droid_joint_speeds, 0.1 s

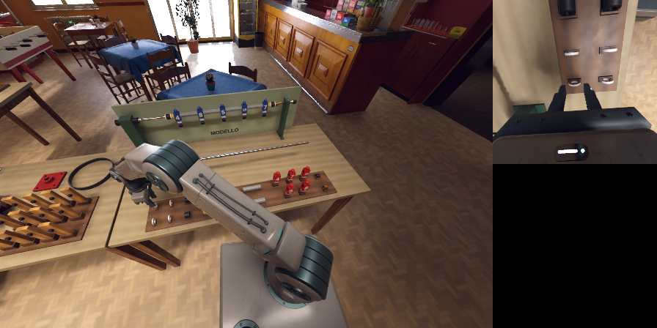R joints -56 57 3 70 -4 53 143, 401 543 77, 0 -1 -100, -99 -13 0, 34. Torso joints 537. Base. Camera 1 144 765, 65 -6 -76, -9 -100 0

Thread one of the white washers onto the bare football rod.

[-0.01, 0.06, 0.00, -0.08, 0.00, 0.02, 0.00, 0.69, -0.001, 0.000, 0.000, 0.00]
